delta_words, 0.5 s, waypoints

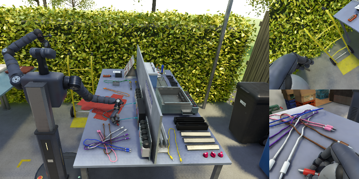R -126 1067 1367, 40 78 -47, -79 3 -62, 0, tips 15 35 124, 16 57 125, 6 44 69, -9 40 61, -21 39 55. L -877 492 1794, 0 100 0, 5 0 -100, 96, tips 15 12 123, 21 -106 124, 4 -106 125, -13 -107 122, -28 -104 102. Base. Camera 1081, 2 45 89, 100 -4 0

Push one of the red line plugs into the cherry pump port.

R right 4 up 38 away 12 tipnear 1 ccw 10 tipleft 1 close 1t503522492i503481492m500500496r500501496l500501497 L right 1 B500500500
